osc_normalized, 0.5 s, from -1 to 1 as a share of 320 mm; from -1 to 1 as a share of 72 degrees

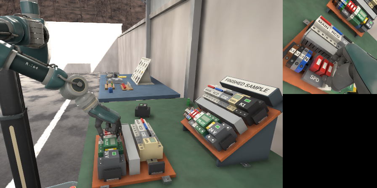R 313 -463 69, 0 1 -100, 99 -16 0, 17, tips 15 25 123, 15 69 124, 7 45 63, -10 43 56, -22 42 51. Base. Camera 209 -1037 390, 36 90 -27, 93 -37 0

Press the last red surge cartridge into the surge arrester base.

[0.000, 0.000, 0.010, 0.000, -0.003, -0.001, 0.58, -0.020, -0.148, 0.068, -0.029, 0.156, 0.082, 0.000, 0.000, 0.000, 0.000, 0.000, 0.000, 0.000, 0.000, 0.000, 0.001, 0.000, 0.001]
